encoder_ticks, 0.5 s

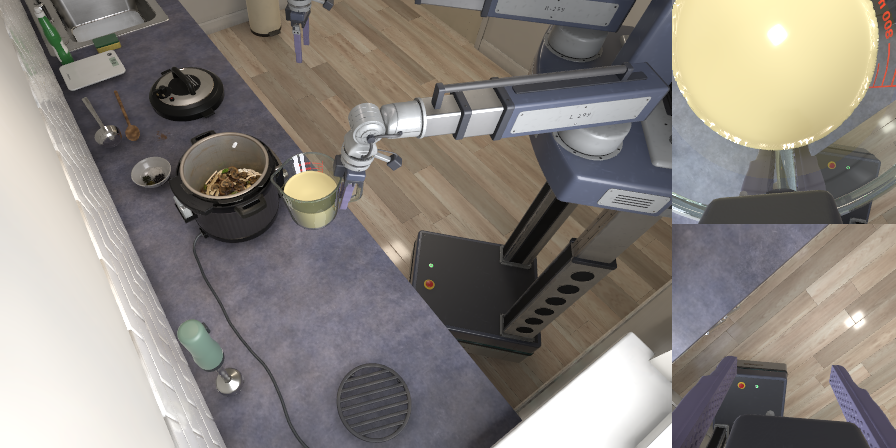R joints 0 149 194 0 -90 0, 795 -169 303, 0 0 -100, 0 -100 0, 80. L joints 22 57 51 1 -81 -8, 560 370 306, 15 5 -99, 24 -97 -1, 15. Torso joints 963. Camera 463 967 1118, 10 -54 -83, -98 -20 1
2048,149,194,2048,1024,2048,80,2295,57,51,2055,1129,1960,15,963

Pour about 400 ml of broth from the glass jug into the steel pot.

2048,148,194,2048,1024,2048,80,2313,87,81,2073,1094,1724,0,963
